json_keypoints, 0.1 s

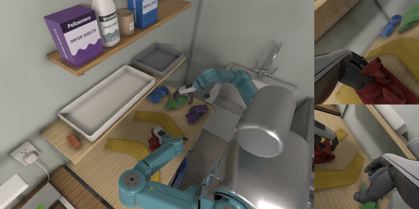R 454 -209 1063, 0 0 -100, 93 36 0, 60, tips 15 9 124, 21 85 126, 4 85 125. L 485 1 922, 28 -10 -95, -91 30 -30, 5, tips 17 -40 123, 27 -58 124, 5 -61 125. Base. Camera 205 432 1787, 37 -55 -75, -81 -58 3
{"right": {"points": [454.6, -208.9, 1182.8, 416.8, -223.2, 1062.9, 491.8, -194.1, 1062.8], "thumb": [15.1, 9.3, 124.5], "index": [21.1, 84.6, 125.6], "middle": [4.2, 84.9, 125.4]}, "left": {"points": [450.9, 12.2, 1036.3, 473.8, 4.4, 918.1, 496.3, -3.0, 925.5], "thumb": [16.7, -39.6, 122.7], "index": [26.9, -58.0, 124.5], "middle": [5.0, -60.7, 125.3]}, "base": [0.0, 0.0, 0.000]}

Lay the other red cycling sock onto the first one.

{"right": {"points": [454.5, -208.8, 1182.8, 416.8, -223.1, 1062.8, 491.8, -194.1, 1062.7], "thumb": [15.2, 9.2, 124.5], "index": [21.0, 84.4, 125.6], "middle": [4.1, 85.0, 125.3]}, "left": {"points": [427.8, 19.5, 1040.2, 459.0, 8.6, 924.5, 476.6, 2.2, 931.5], "thumb": [19.2, -69.5, 107.4], "index": [20.2, -38.8, 115.6], "middle": [4.9, -48.4, 119.9]}}
